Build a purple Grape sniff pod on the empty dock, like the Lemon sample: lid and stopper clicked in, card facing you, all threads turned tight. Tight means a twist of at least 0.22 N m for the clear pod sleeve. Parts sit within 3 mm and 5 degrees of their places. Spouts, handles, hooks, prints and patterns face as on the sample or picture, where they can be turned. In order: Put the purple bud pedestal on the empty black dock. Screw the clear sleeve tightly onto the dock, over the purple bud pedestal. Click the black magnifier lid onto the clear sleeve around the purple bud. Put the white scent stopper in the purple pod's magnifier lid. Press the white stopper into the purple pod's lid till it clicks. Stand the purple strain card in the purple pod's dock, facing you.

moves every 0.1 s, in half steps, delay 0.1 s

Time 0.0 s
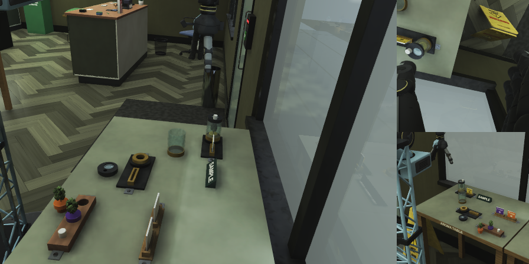C528 R512573552500600500484500599152t500408676i530590678m500590678r470590678e452417505

hold
Ri500503499r500503499
Ri500513494r500513494
Ri500520490r500520490
Ri500527483r500527483
Ri500521485r500521485
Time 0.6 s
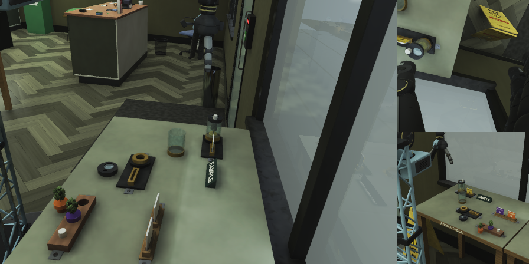C528 R512573552500600500484500599152t500408676i530606671m500590678r470606671e452417505

Ri500514489r500514489
Ri500507494r500507494
hold
hold
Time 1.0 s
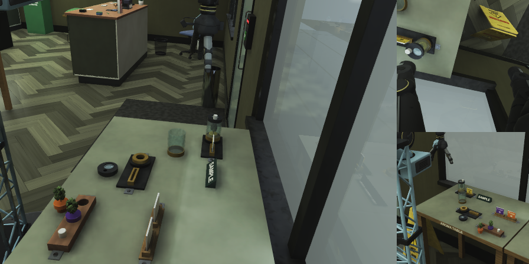C528 R512573552500600500484500599152t500407676i530624657m500590678r470624657e452417505

R495502489500502500500t500504500m500497500
R487506475500506500500t500507500m500493500
R475512446500514500500t500510500m500490500
R459518415502522499500t500510499m500490499
R448522394502528499500t500509499m500490499
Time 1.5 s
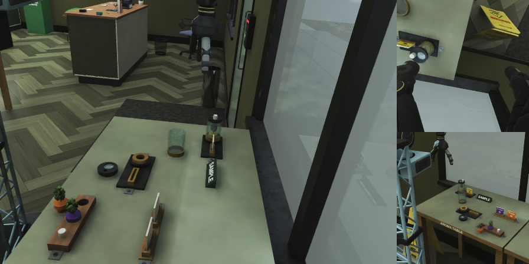C528 R509574547500600500489500599145t500415676i530625657m500583679r470625657e452415503

R442524386503530501500t500508500m500490500
R440526382501530502500t500507500m500490500
R442528381501530502500t500506500m500489500
R442526381500530500500t500507500m500489500
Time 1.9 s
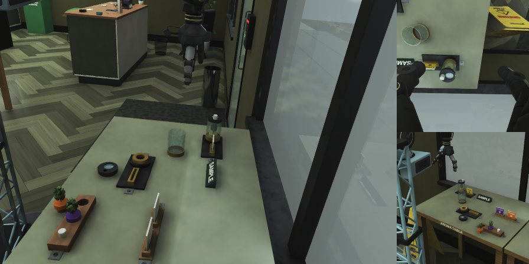C528 R498579524500600501510499600122t500425676i530625657m500570678r470625657e449409494

R441528380500530500500t500507500m500489500
R440528382500530500500t500508499m500489500
R443528383500530500500t500508499m500489500
R443526383500530500500t500509500m500489500
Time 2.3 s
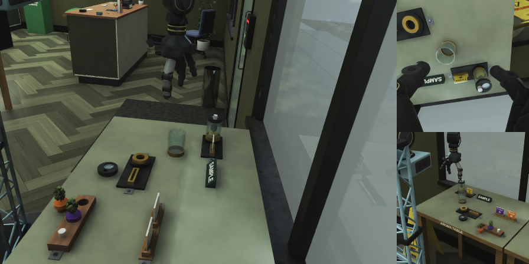C528 R486585499501600502531498595100t500433676i530625657m500556678r470625657e448408483

R440528382501530502500t500509500m500489500
R439528381501530502500t500510500m500488500
R442528381500530500500t500509500m500489500
R443530383500530500500t500509500m500495500
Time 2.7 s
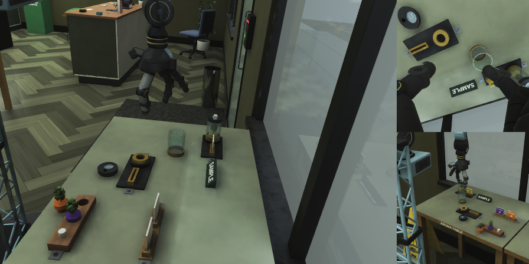C528 R474591474501600503552497586077t500443676i530625657m500542678r470625657e448409467

R441530384500530500500t500510500m500496500
R441530384500530500500t500511500
R440530382500530500500t500512500
R440530382499530498500t500503500i500499501m500493499r500499501
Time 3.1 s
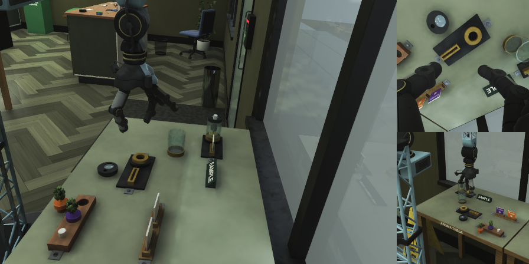C528 R462597450502600503569497572059t500454676i530625657m500536678r470625657e445413448

R443530383499530498500t500512498i500494505m500479495r500494505
R441532384502530499500t500502500i500501500m500501500r500501500
R441532384502530499500t500503500i500501499m500502501r500501499
R440534382499530498500i500503498m500511503r500503498
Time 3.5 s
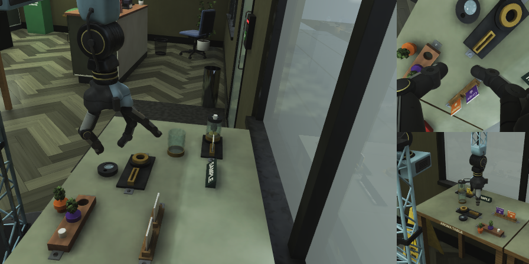C528 R450604426503600503583496555037t500463675i530622659m500524676r470622659e438419425

R442534386499530498500m500506501
R448536398500528500500
R455532411500524500500
R468528438499516498500
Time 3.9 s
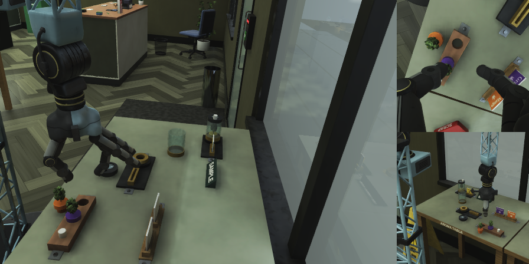C528 R438611402505600502593495536048t500463676i530625657m500534678r470625657e425427404

R483520466499508498500
R494512488498504501500
R498504496498502501500
hold
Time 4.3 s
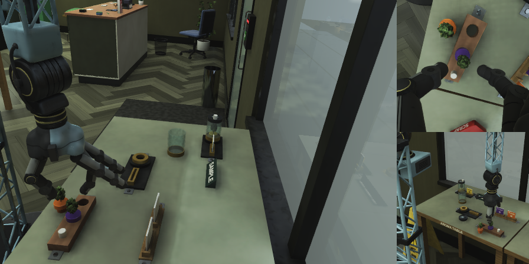C528 R434616393505600502596495529049t500463676i530625657m500535678r470625657e419432396

hold
R500512500
R503526501
R504544503
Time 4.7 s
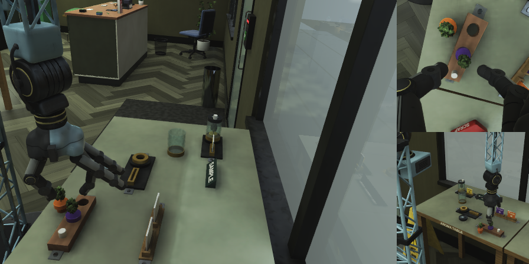C528 R434616393505600502596495528049t500463676i530625657m500535678r470625657e420432396

R504552503
R502554504
R501548502
R501536502
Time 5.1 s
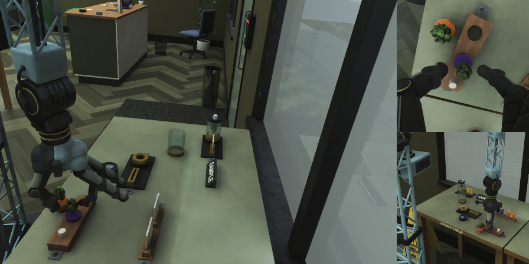C528 R434626393505600502596495528049t500463676i530625657m500535678r470625657e424442394

R500522500
R500508500
hold
hold
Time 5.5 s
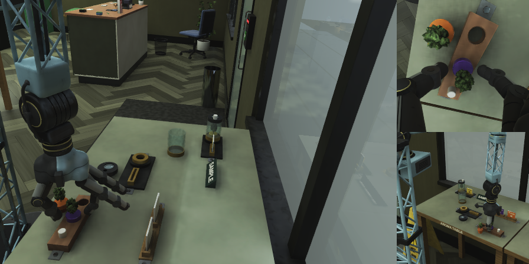C528 R434632393505600502596495528049t500463676i530625657m500535678r470625657e426448394

R500500500
Rt500501500m500498500
R500504500t500504500m500495500
R500506500m500495500
Rt500504500m500495500
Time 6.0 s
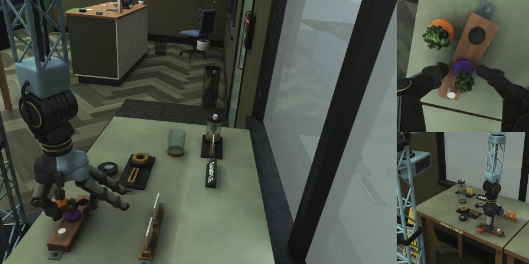C528 R434632393505600502596495528044t500465676i530625657m500532678r470625657e426448394

Rt500504500m500495500
Rt500504500m500495500
Rt500504500m500499500
Rt500504500
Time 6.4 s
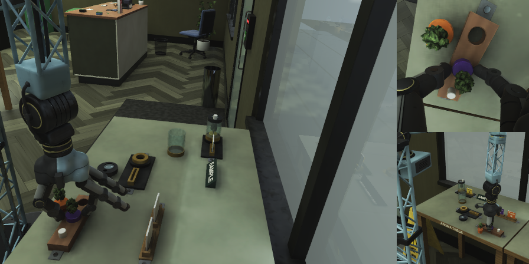C528 R435633393505600502596495528036t500469676i530625657m500528679r470625657e426448394

Rt500504500
Rt500501500m500494499
Rt500504499i500497502m500488497r500497502
Rt500507498i500493506m500483495r500493506
R500498500t500508497i500493506m500483494r500493506
Rt500509497i500492506m500482494r500492506
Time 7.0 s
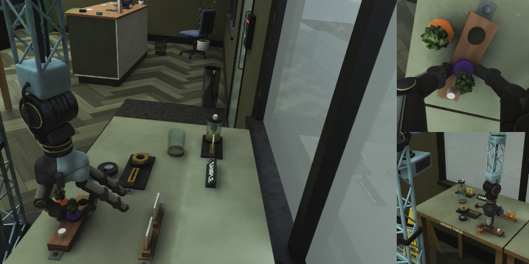C528 R435633393505600502596495528033t500472676i530621660m500528679r470621660e426448394

R498496501i500492506r500492506
R501492502i500492506m500484496r500492506
R501478502i500492505r500492505
R501466502500498500500i500492505r500492505
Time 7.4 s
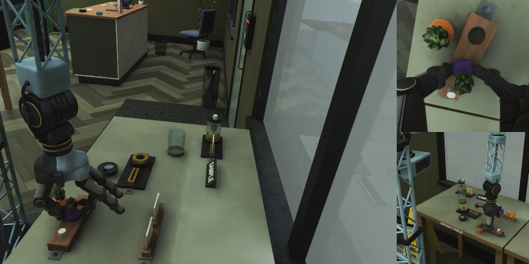C528 R434632393505600502596495528031t500472675i530612667m500526678r470612667e426447394

R506456512500488500500i500493504r500493504
R514454531500472500500i500493504r500493504
R528462564500446500500
R538474593500424500500i500495502r500495502
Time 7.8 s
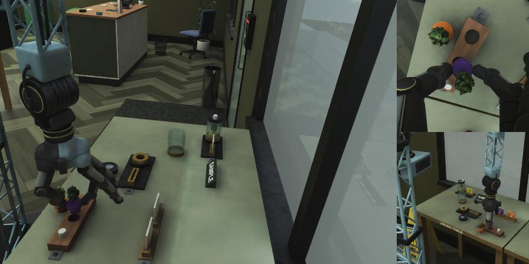C528 R436624396505600502593494537031t500472675i530603673m500526678r470603673e426439397

R545486607500412500500
R545490610500410500500i500497501r500497501
R546494609498410501500i500497501r500497501
R545496610498410501500
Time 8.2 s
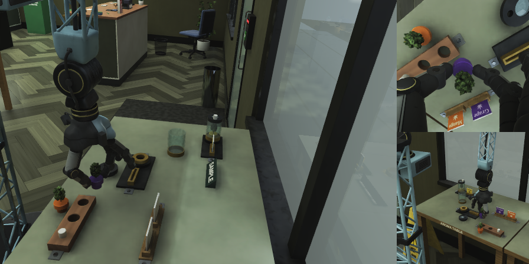C528 R444620417503600505556494583031t500472675i530597675m500526678r470597675e440435414

R547500611500408500500
R547502611501408502500
R545506610501410502500
R544508608500412500500
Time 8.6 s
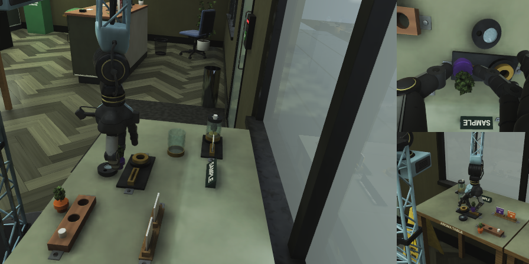C528 R454620440500600505492495600031t500472675i530595676m500526678r470595676e454435438

R540510596500422500500
R532512580500436500500
R521514554500454500500
R515516535501470497500
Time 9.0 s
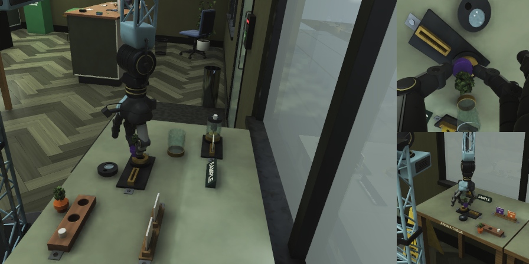C528 R462622460496600504439495579031t500472675i530595676m500526678r470595676e461437458

R508514521502484499500
R504510512500492500500
hold
hold
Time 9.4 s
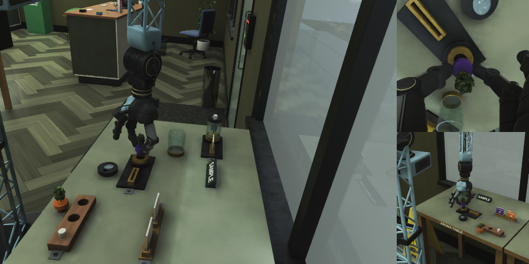C528 R464625465496600504428495569031t500472675i530595676m500526678r470595676e464440464

hold
hold
hold
R501504497
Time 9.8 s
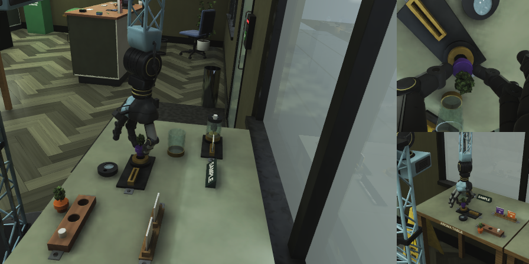C528 R464625465496600503428495569031t500472675i530595676m500526678r470595676e464440465

R501508497
R498510496
R499510498
R500510500
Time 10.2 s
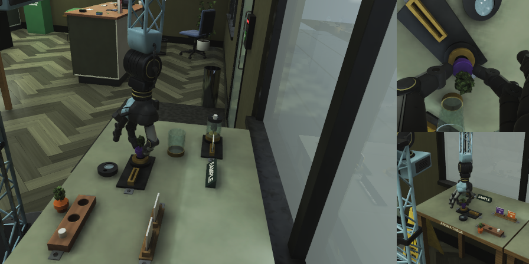C528 R464626465496600504428495569031t500472675i530595676m500526678r470595676e464442465

R500510500
R499510498
R500510500e504510503
R500510500e504512503
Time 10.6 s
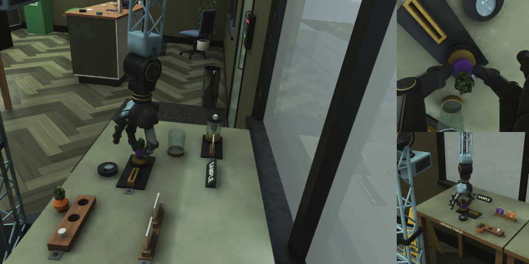C528 R464628465496600504428495569031t500472675i530595676m500526678r470595676e465444466

R500512500e505512504
R500512500e505512506
R500510500e505510509
R500500500
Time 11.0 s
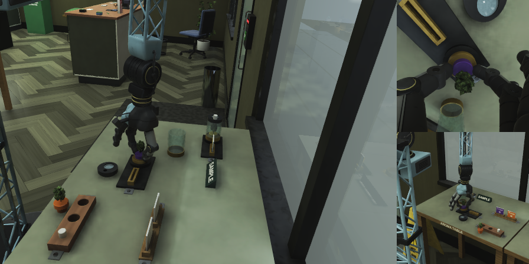C528 R464631465496600503428495569031t500472675i530595676m500526678r470595676e466446466

hold
hold
hold
hold
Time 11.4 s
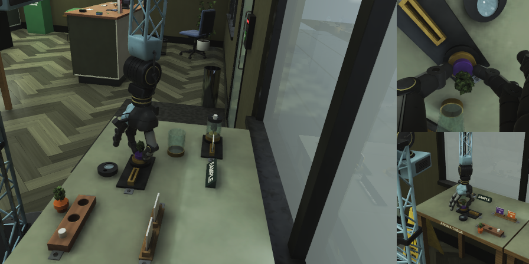C528 R464631465496600503428495569031t500472675i530595676m500526678r470595676e466446467

hold
R500498500t500508498m500486496
Rt500504499m500494498
Rt500499500m500500501
Rm500501500
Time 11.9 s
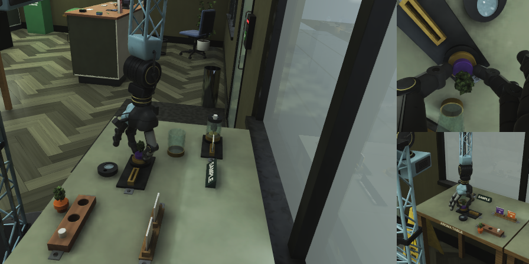C528 R464630465496600503428495569032t500471675i530595676m500527678r470595676e466446467

Rt500499500
Rt500499500m500500499
R500498500t500498500m500502500
R500482500t500494500i500505498m500507500r500505498
